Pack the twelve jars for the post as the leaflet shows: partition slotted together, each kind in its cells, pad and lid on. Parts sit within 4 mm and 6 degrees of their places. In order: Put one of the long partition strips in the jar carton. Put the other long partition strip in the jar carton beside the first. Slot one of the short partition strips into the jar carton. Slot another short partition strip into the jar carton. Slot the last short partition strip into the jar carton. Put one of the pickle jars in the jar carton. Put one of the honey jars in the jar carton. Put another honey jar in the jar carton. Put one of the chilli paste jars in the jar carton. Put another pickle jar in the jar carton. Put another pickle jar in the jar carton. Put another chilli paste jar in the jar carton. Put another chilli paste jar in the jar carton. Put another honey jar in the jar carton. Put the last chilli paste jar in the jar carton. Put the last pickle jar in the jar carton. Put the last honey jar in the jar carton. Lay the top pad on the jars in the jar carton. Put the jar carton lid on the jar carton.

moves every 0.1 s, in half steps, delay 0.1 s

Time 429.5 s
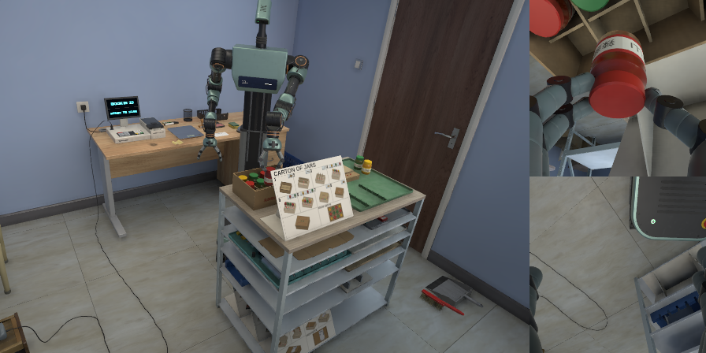C527 R430739775501600500600499504126t500425646i512574647m488574647e428634840 L522680622502594466600501508039t500529645i512473647m488473646e537632719

L502558502
L500562504
L500560504
L502556504
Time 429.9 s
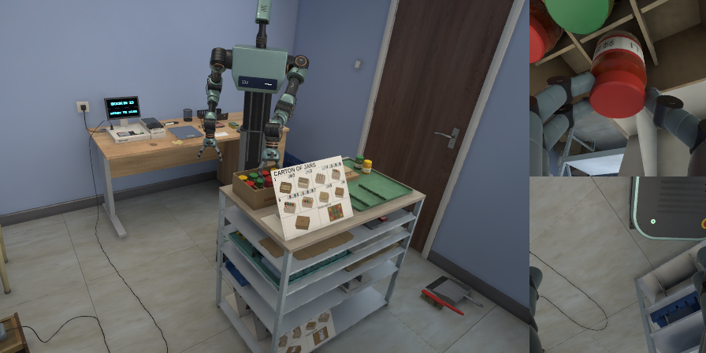C527 R430739775501600500600499504126t500425646i512574647m488574647e428634840 L522695622502594467600501508039t500529645i512473647m488473646e538632719

L502540502
L502528502t500484496i500512497m500512497
L502512502t500495499i500504499m500504499
Lt500501500i500499500m500499500
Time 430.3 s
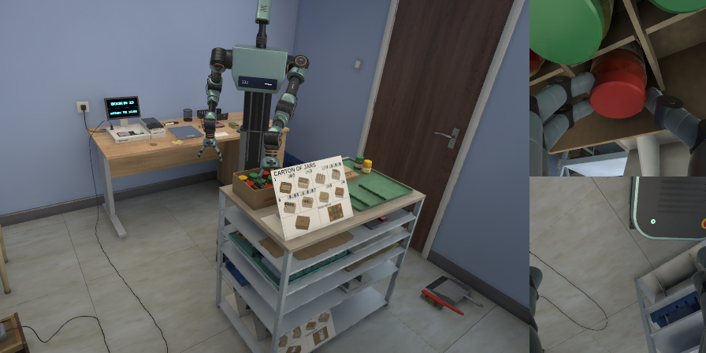C527 R430739775501600500600499504126t500425646i512574647m488574647e428634840 L522702622502594466600501508040t500529645i512473647m488472646e539631718

Lt500502500i500498500m500498500
Lt500503500i500497500m500497500
hold
hold
Li500498500m500499500
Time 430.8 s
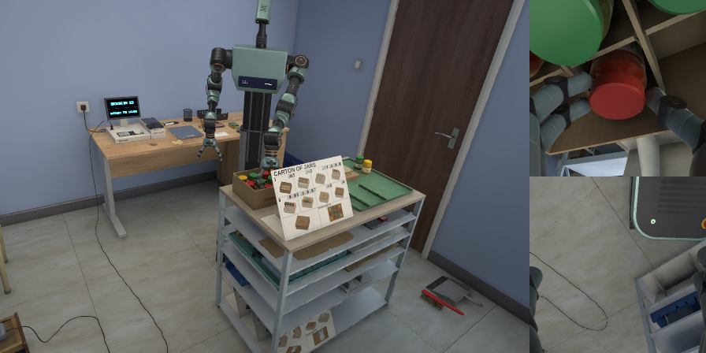C527 R430739775501600500600499504126t500425646i512574647m488574647e428634840 L523702622502594467600501508047t500533645i512469647m488469647e539631718

hold
Lm500499500
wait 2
L500484502
L500466502t500504500i500496500m500496500
L500448502t500505500i500495500m500495500
